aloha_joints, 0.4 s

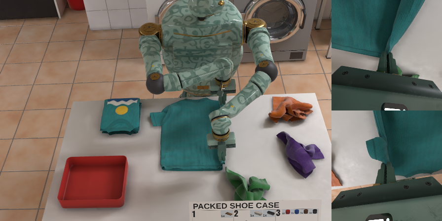R joints 99 -2 -85 105 -134 118 66, 359 85 83, 0 1 -100, 3 -100 -1, 3. L joints 109 7 -109 60 123 -89 80, 648 66 41, 12 4 -99, -3 100 4, 4. Torso joints 212. Base. Camera 1773 -24 1455, -70 -8 -71, -3 100 -8
[1.903, 0.128, -1.899, 1.041, 2.144, -1.554, 1.391, 0.03, 1.722, -0.042, -1.487, 1.841, -2.335, 2.058, 1.154, 0.03, 0.212, 0.000, 0.000, 0.000]

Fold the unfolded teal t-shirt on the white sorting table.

[1.921, 0.093, -1.911, 1.059, 2.105, -1.539, 1.438, 0.00, 1.727, 0.070, -1.458, 1.959, -2.330, 2.097, 1.139, 0.03, 0.211, 0.000, 0.000, 0.000]
